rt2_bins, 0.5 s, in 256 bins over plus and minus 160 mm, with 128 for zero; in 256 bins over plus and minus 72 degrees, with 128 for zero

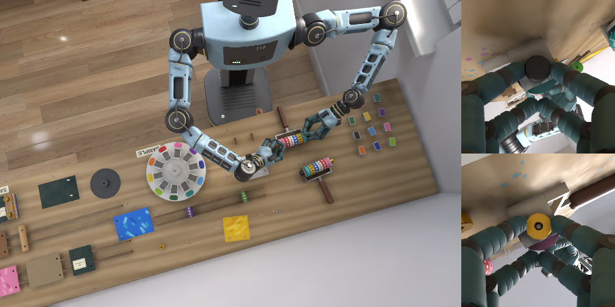R 462 90 47, -41 75 -53, -88 -17 44, 19, tips 19 -17 131, 19 19 131, -19 7 128, -19 -6 128. L 425 215 49, 41 -74 -53, 88 17 45, 19, tips 19 17 131, 19 -18 131, -19 -6 127, -19 6 127. Base. Camera 603 -139 1164, -12 2 -99, 13 99 0

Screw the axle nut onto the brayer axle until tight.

0 128 128 128 128 128 128 148 128 113 128 128 138 128 128 145 131 128 110 131 128 128 128 128 128 128 154 128 139 128 128 117 128 128 110 131 128 145 131 128 128 128
